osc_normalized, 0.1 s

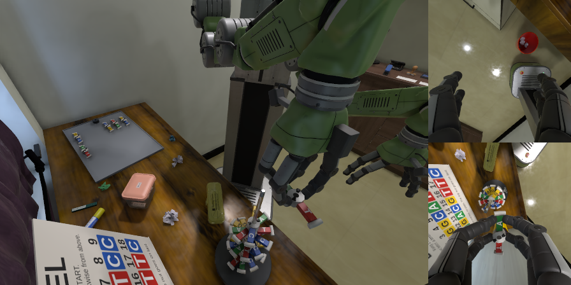R 611 97 330, 5 3 -100, -60 80 0, 6, tips 18 -11 146, 18 12 146, -18 16 146, -18 -19 145. L 359 390 156, 0 0 -100, 0 -100 0, 126, tips 18 74 147, 18 -74 147, -18 -74 147, -18 74 147. Base. Camera 840 27 579, -76 -19 -63, -27 96 3

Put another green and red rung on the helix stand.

[-0.021, -0.057, -0.012, 0.000, 0.000, 0.000, 1.00, 0.000, 0.000, 0.000, 0.000, 0.000, 0.000, 0.000, 0.000, 0.000, 0.000, 0.000, 0.000, 0.000, 0.000, 0.000, 0.000, 0.000, 0.000, -1.00, 0.000, 0.000, 0.000, 0.000, 0.000, 0.000, 0.000, 0.000, 0.000, 0.000, 0.000, 0.000, 0.000, 0.000, 0.000]
